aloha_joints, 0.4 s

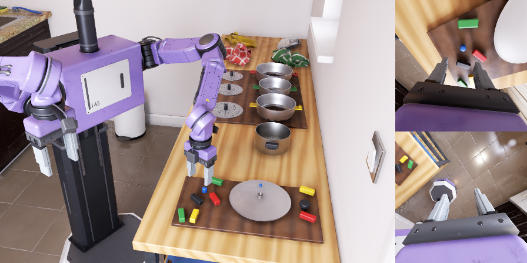R joints 161 51 30 85 85 121 -31, 483 -399 358, 0 0 -100, 8 -100 0, 60. L joints 107 15 62 83 -45 -83 -6, 526 30 89, -1 0 -100, 100 -1 -1, 60. Torso joints 735. Base. Camera 1181 -736 871, -56 64 -52, 75 66 0
[1.871, 0.256, 1.088, 1.453, -0.791, -1.453, -0.099, 0.64, 2.805, 0.882, 0.523, 1.487, 1.491, 2.105, -0.546, 0.64, 0.735, 0.000, 0.000, 0.000]

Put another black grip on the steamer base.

[1.761, 0.154, 1.135, 1.309, -0.851, -1.464, -0.280, 0.64, 2.805, 0.883, 0.524, 1.490, 1.492, 2.104, -0.544, 0.64, 0.736, 0.000, 0.000, 0.000]
